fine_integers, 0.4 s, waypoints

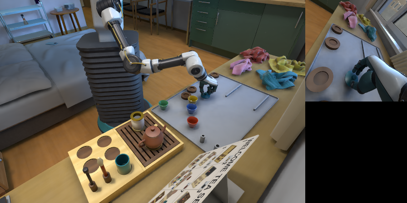R 548 -454 35, 0 0 -100, 97 24 0, 22, tips 15 28 124, 24 66 126, 7 66 126, -10 40 66, -21 39 60. Base. Camera 220 -1227 631, 2 77 -63, 100 -6 -4
54838,-45382,3457,19357,24729,53,2249,1520,2815,12445,2351,6574,12562,657,6553,12553,-986,4038,6600,-2140,3890,5968,0,0,0

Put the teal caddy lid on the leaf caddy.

54893,-45405,3161,19354,24718,62,1543,1520,3415,12445,2351,5974,12562,657,5953,12553,-989,4038,6605,-2115,3893,5979,-8,3,4
